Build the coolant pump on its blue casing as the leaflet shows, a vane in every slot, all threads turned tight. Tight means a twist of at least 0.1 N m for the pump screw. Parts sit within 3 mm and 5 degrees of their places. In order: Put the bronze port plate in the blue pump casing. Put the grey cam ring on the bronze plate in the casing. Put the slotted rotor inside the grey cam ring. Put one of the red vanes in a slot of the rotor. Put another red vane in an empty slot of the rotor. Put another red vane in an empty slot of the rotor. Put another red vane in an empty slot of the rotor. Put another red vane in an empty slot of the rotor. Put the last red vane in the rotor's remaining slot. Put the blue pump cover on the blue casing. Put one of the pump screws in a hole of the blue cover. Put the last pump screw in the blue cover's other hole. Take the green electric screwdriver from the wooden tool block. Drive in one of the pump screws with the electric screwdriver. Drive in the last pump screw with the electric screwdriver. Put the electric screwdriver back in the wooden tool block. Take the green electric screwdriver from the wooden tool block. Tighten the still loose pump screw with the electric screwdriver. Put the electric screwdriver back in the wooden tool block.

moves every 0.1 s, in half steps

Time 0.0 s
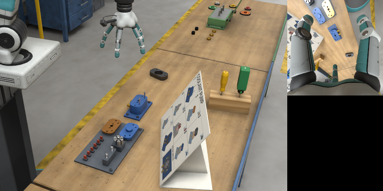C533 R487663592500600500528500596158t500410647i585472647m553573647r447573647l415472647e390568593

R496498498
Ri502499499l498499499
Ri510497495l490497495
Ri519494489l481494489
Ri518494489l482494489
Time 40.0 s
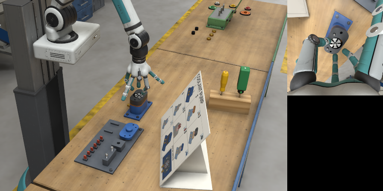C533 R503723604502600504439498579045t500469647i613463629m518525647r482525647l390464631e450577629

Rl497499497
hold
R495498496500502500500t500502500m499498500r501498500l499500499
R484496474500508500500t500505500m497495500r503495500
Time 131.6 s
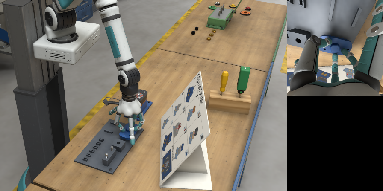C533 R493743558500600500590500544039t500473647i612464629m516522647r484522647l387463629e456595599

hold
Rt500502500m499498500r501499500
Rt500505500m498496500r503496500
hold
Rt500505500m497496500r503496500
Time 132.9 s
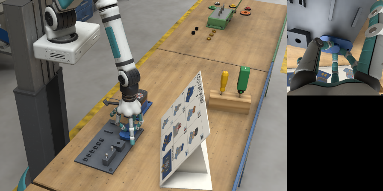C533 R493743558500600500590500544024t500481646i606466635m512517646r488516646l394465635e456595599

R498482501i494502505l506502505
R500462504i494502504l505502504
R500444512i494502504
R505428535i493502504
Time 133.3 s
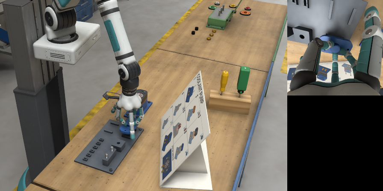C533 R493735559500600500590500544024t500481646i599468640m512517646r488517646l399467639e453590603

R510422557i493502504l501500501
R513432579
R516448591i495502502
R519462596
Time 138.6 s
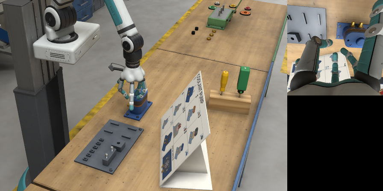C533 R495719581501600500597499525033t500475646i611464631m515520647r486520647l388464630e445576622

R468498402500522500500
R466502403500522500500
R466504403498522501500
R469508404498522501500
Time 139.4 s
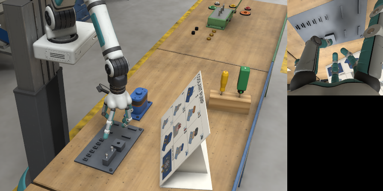C533 R482723538501600501600499492034t500475646i612464630m515520647r486520647l388463630e443587600

R471530412498520501500
R474540420498520501500
R479544440498518501500
R487544463498514501500
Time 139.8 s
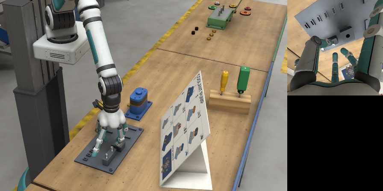C533 R477733522500600501597500478034t500475646i612464630m515520647r486520647l388463630e443598588

R493538485497508499500
R498530497
R499524503
R499518503500500500500
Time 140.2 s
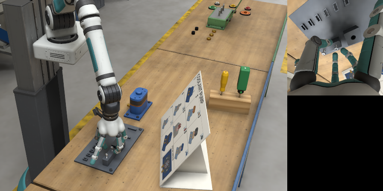C533 R476740521500600500597500475034t500475646i612464630m515520647r486520647l388463630e444603584

R499510503
R499502503
hold
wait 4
R498496504
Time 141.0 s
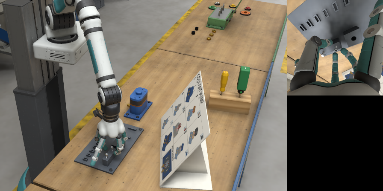C533 R477741521500600500597500475034t500475646i612464630m515520647r486520647l388463630e445604583

hold
hold
R499498503
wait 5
Rt500503500m497497499r502497500
R499498503t500506500m495494499r504494500
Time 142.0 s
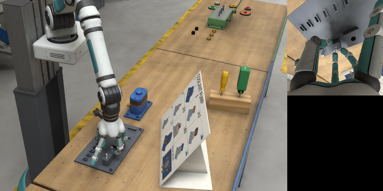C533 R477741521500600500597500475032t500476646i612464630m514519647r486520647l388463630e445603583

Rt500509500m493492500r506492500
Rt500511500m493491500r506491500
Rt500501500m499499499r500499499
Rt500500498i499500500m498497496r500499498l501500501
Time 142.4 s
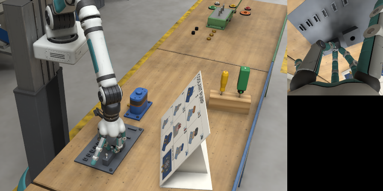C533 R477740521501600500597499475016t500486647i612464630m511515649r491512647l388463630e445603584

Rt500502496i496501503m497495494r502498496l505501504
R497498502i494502505m496494495r503496496l506502506
Ri495502504r502496497l506502505
Ri496501503r501498499l506502505
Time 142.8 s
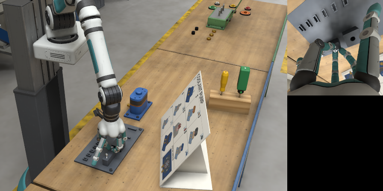C533 R477741521501600500597500475014t500487643i603467638m511516646r493510643l393465634e445603584

Rl506502505
Rl506502505
R497490502i501500500l505502504
R497480502l502501502
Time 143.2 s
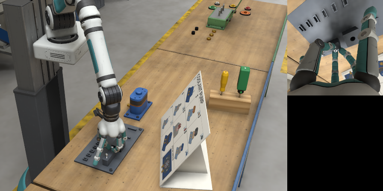C533 R477740522501600500597500475012t500488643i599468640m510514645r493510643l400467640e445603584

R496470500t500501500
R498464501t500498501i499500501m500500501r499501501
R501454506t500496502m501502502r498503502l498499498
R505444516t500497502i501500499l495499497
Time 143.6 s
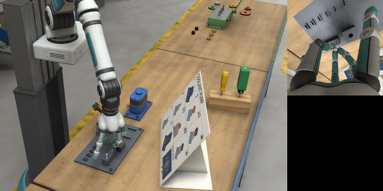C533 R477733522501600500597500475012t500486644i599468641m508511644r492511644l402468641e443599587

R511438538i504499497l494498496
R519440566t500499502i514495488m501501502r500501502l485495488
R524450584t500502502m499499502r501499502
R515472559i509497492m499498501
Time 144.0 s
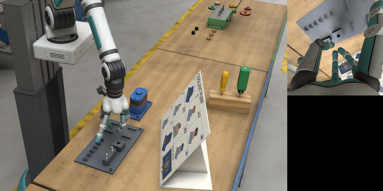C533 R481720534501600500597499475015t500484646i609464632m509513647r491513646l391465633e442588598

Rt500504500m497496500r503496500
Rt500502499m499498499r501498499
R497498499500500500500t500505498i498501502m497496498r503496498l501500501
Rt500501500i501500500m499499500r501499500l499500499
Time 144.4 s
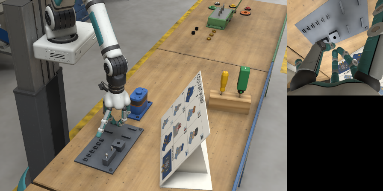C533 R481720536500600500597500475007t500488646i612464629m507509646r493509646l388463630e442587600

hold
Rt500502499i499500501m498498499r502498499l501500500
R496502490t500496501i500499500m502503500r498503500l498499498
R489508467t500493501i500500499m503506500r497506500
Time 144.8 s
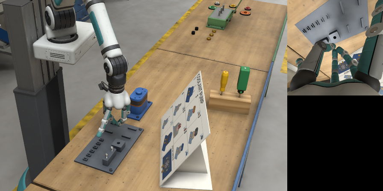C533 R481720536500600500597500475006t500489646i612463630m507509646r493509646l390464632e442587599

R481520446
R476544435l499500499
R479562443i503499497
R486562466i504499496
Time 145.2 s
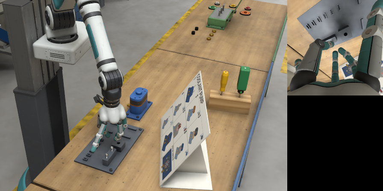C533 R477729523500600500597500475019t500482647i609464632m510514647r490515647l388463630e443596589

R494552487
R497540499
R499528503
R499520503
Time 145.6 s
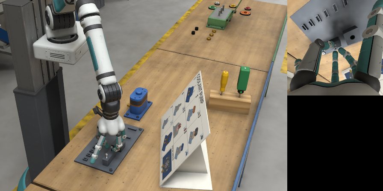C533 R476739521500600500597500475019t500482647i610464632m510515647r490515647l388464630e445602584

R499514503500500500500
hold
hold
Rm501501501
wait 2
Rt500504500i503499497m499498501r502497500
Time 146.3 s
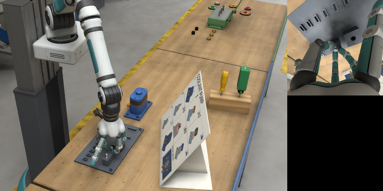C533 R477740521500600500597500475019t500482647i610464632m510514646r490515647l388464630e445603584

Rt500506500m498497501r503495500
Rm497496500
Rt500504500m497496500r500499500
Rt500503498i502499498m499498499r502497498
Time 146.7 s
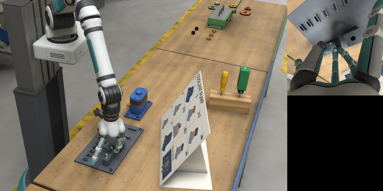C533 R477740521500600500597500475011t500487648i610464632m507510646r491513648l388464630e445603584

Rt500506496i500499500m498497497r503494496l504501503
Rt500507495i497501503m498497497r504493495l506502505
R498498504i495502504r504492495l506502505
Rt500508495i493503505m498498498r505491495l506502505
